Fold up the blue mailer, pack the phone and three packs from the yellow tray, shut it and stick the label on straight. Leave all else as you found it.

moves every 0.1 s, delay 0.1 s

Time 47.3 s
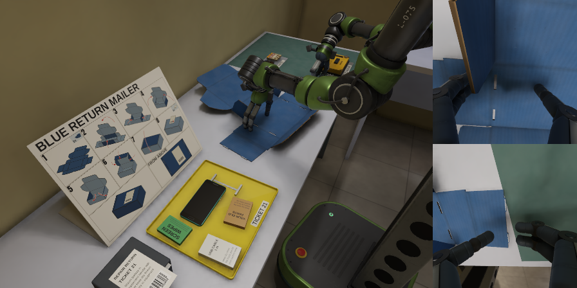C542 R607656534487598484564521574031t500475630i512523630m488524630e656583478 L538662469499600500566500575101t500559645i512441646m488440646e578585390

R506500492 L502513496499504500500 B502492510
R504500494500502500500 B501495506
hold
R500500498
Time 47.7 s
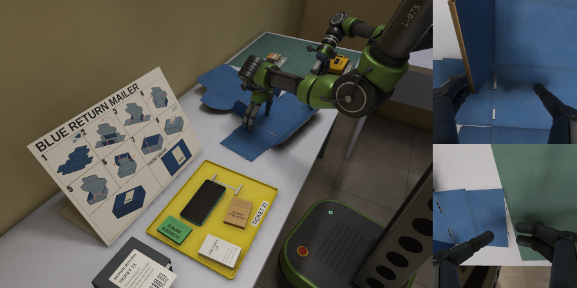C542 R607656533486598484564521574031t500475630i512523630m488524630e658584478 L538662469499600500566500575101t500559645i512441646m488440646e580584392

hold
hold
hold
hold
R497515498 L499500500500500500500
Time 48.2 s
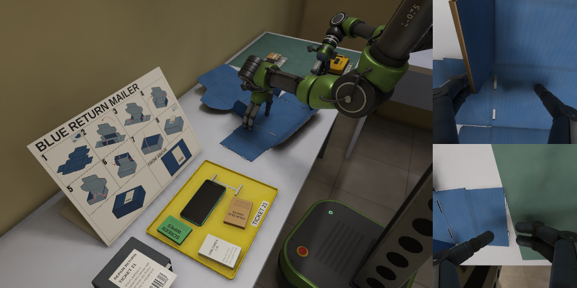C542 R607655533486598484564521574031t500475630i512523630m488524630e658584477 L538662468499600500566500575101t500559645i512441646m488441646e580584392

R495528497
R494533495
R494526494
R493515491
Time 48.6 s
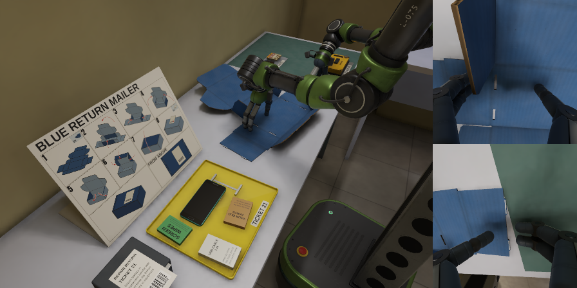C542 R605663532487598484564521574031t500475630i512524630m488524630e657584479 L538662469500600500566501575101t500559646i512442646m488441646e580585391

R492507489 L501501499
R491503487
R490498488
R491486489497499503500
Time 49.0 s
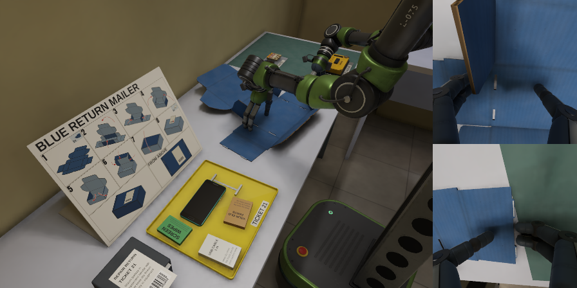C542 R603666529487598484564521574031t500475630i512524630m488524630e657584478 L538662469499600500566501575100t500559646i512442646m488441647e580585391

R493472490493499506500
R491462488489499510500
R487459484486500512500 Lt500501500
R482463478485500513500i500497499m500497499
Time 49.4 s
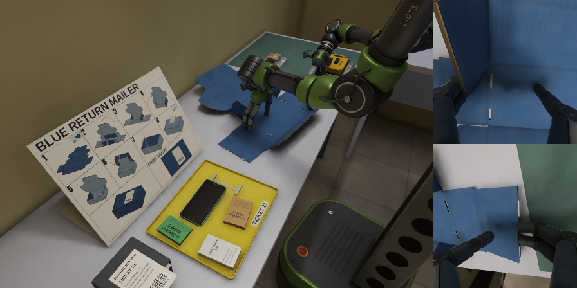C542 R600658526481595477562530572034t500475630i512526631m488526631e657584476 L538662469499600500566500575099t500558646i512442646m488441647e580584391

R478472474486500512500
R479493475i500496499m500496499
R483514479497500503500i500498500m500499500
R489532485504500496500
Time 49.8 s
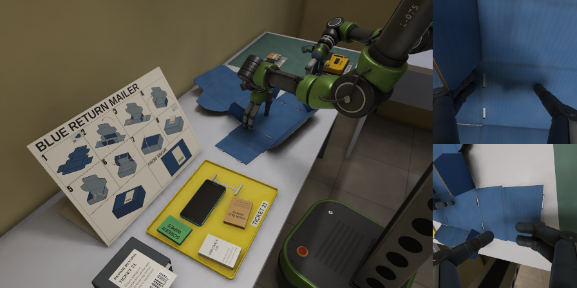C542 R594650518470589465558546567031t500475630i512523630m488523630e658585475 L538662469499600500566500575100t500558646i512442646m488441647e580584391

R493540490509500492500i500501500
R494537491511500491500m500501500
R493527491509500493500
R492506490503500499500
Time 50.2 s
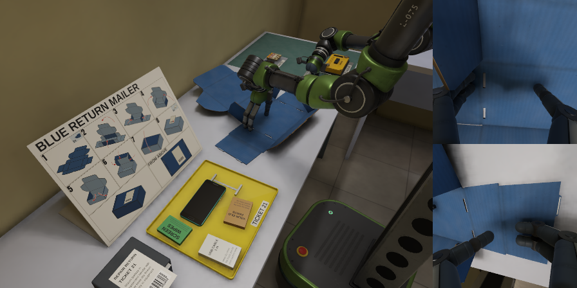C542 R591662515477593472561536571031t500475630i512524631m488524630e657585474 L538662469499600500566500575100t500558646i512442646m488441647e580584391

R493485491496500504500
R492471491490500509500
R492465490487500511500
R489465486487500512500
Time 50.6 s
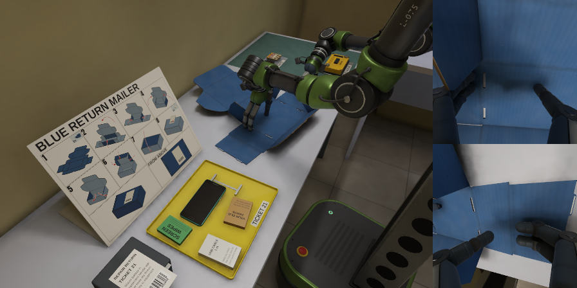C542 R588658512473591469560541569032t500475630i512524630m488524630e657585473 L538662469499600500566500575100t500558646i512442646m488441647e580584391

R489465486490500510500t500496500i500504500m500504500
R498458497500502506500t500488505i500512506m500512506
R509449512512504501500t500481516i500516515m500516515
R516439518524506497500
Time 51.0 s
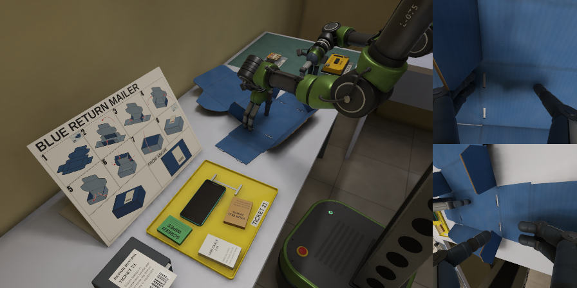C542 R586646509465586462556551565045t500468633i512531634m488531634e658585471 L538662469499600500566500575100t500558646i512442646m488441647e580584391

R514436514530507495500
R496451491531506495500i500504504m500504504
R477470468528505496500i500503502m500503502
R462489449525503497500
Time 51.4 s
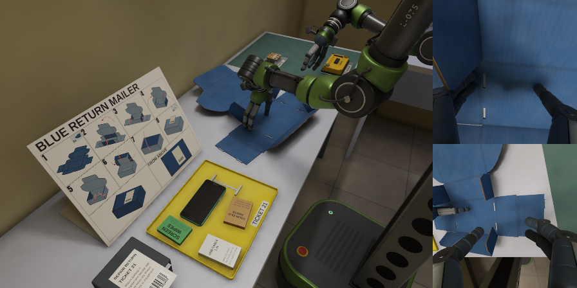C542 R588629513468594493562527573070t500455646i512543646m488542646e665586460 L538662469499600500566500575100t500558646i512442646m488441647e580584391

R455499441523502498500
R452504439522501498500
R453509440520501498500
R459521447517500499500
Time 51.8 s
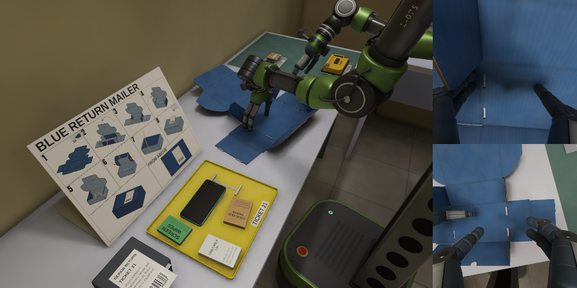C542 R575629496472594518565505576072t500455646i512544647m488544647e675585454 L538662469499600500566501575100t500559646i512442646m488441647e580584392

R467536457513500500500
R479554472508500500500
R490566485
R497571494
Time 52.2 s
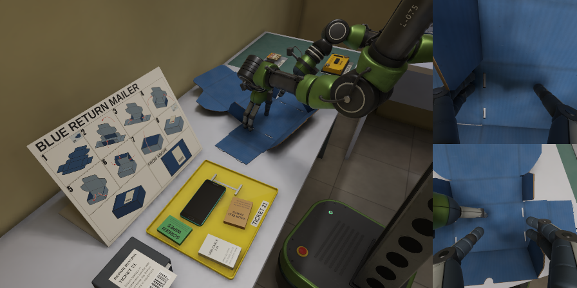C542 R564640483473591531565494575072t500455646i512544647m488544647e675585458 L538662469499600500566500575100t500559646i512442646m488441647e580584392

R500568498
R501556499
R502543500 L501500499m500501500
R502526500 L501494499t500501500i500499500m500500501
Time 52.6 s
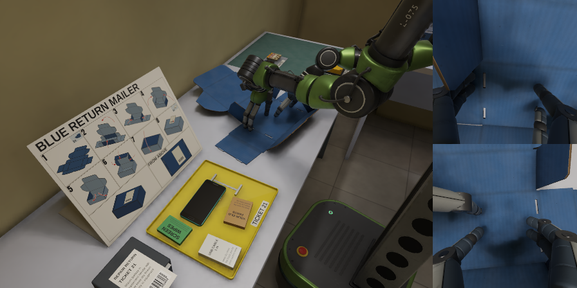C542 R564660482473591532565493575072t500455646i512544647m488544647e672586459 L538662469499600500566500575100t500559646i512442646m488441647e580584391

R503516500t500499500 L501486499t500504500i500496500m500497500
Rt500498500 L500474500t500505500i500495500m500496500
L499467500
Rt500497501 L499473501m500498500
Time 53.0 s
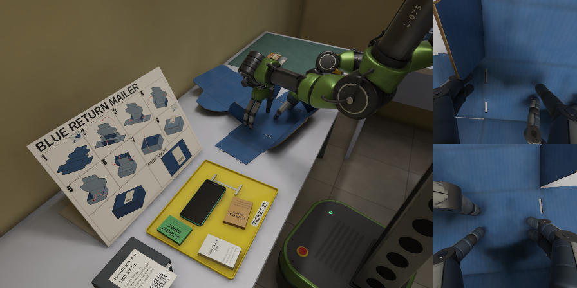C542 R563661482471590532565495576070t500457645i512544647m488545646e671586459 L538657468499600500566500575107t500562646i512439646m488439647e581584391

hold
Rt500496502
hold
Rm500498502
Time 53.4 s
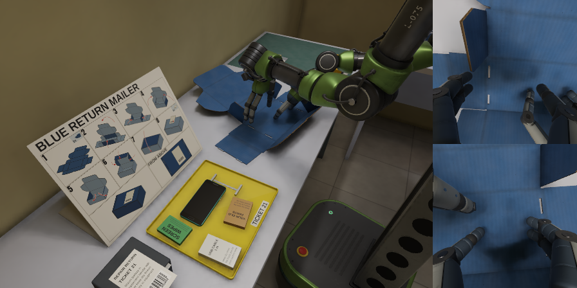C542 R563661482471590531565495576070t500457645i512544647m488545646e671586459 L538652468499600500566500575109t500564646i512438646m488437647e582585390

Rt500495501
hold
Rt500494501
R503515500 L498500501
Rt500494501 L497500502
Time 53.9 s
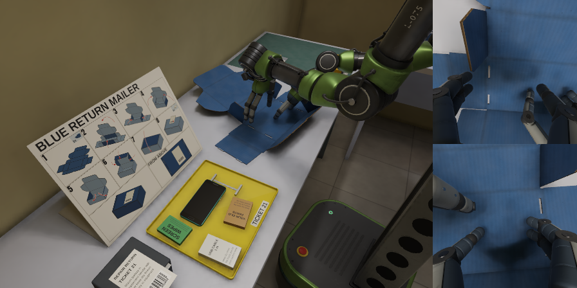C542 R564661482471590531565495576070t500456645i512544647m488544646e672586459 L538652468499600500566500575109t500564646i512438646m488437647e582585390

hold
Rt500493501m500498502
hold
hold
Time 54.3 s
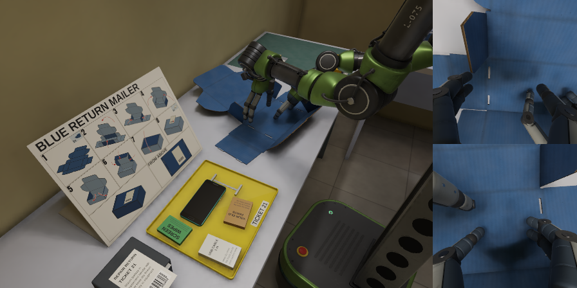C542 R564661482471590531565495576070t500456646i512544647m488544646e671586459 L538652469499600500566500575109t500564646i512438646m488437647e581585390

L492509493t500496500i500504500m500504500
Rt500492501 L487518486499500499500
Rm500499502 L486528486t500500499i500501500m500500499
R503512500t500487500i500504500m500504502 L491532491t500493501i500506501m500505501
R503497500t500485500i500505500m500505502 L496531497t500499500i500501500m500502500
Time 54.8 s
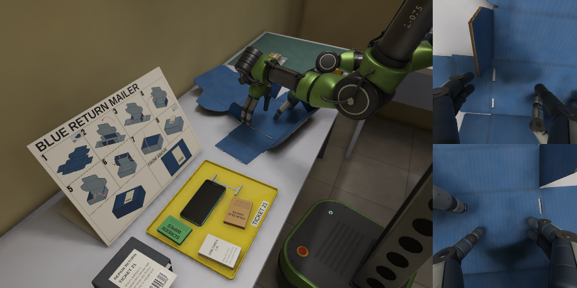C542 R564661482471590531565495576070t500456646i512544647m488544647e671586459 L535656466500600499566500575103t500561646i512441646m488440647e580585390

R503481502501498497500t500497496i500496494m500497495 L498527499t500494501i500506501m500505501
R505470513503491492500t500509489i500488488m500489484 L499517500t500501500i500499500m500500499
R509465527504484487500t500512494i500487486m500489486 L501514498
R523476545498488486500t500515487i500488489m500490488 Lt500501499
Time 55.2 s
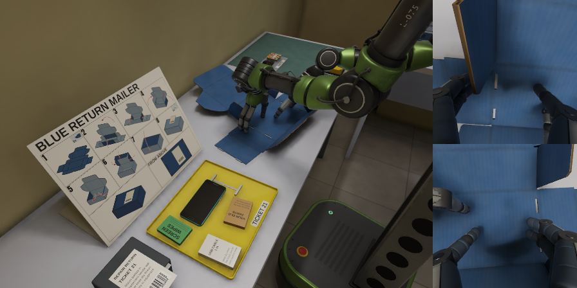C542 R565657483473591531563492577070t500453642i512540642m488539642e672586459 L534662465500600499566500575099t500558646i512443646m488442646e579584391

R536490558490497489500t500514491i500489494m500491495 Lt500502500m500500501
R549500565480511496500t500512492i500495497 L501514498499500500500t500502500i500499501
R556505566473520503500t500508497i500496499m500496499
R560507565469524506500t500502498i500495499m500495499
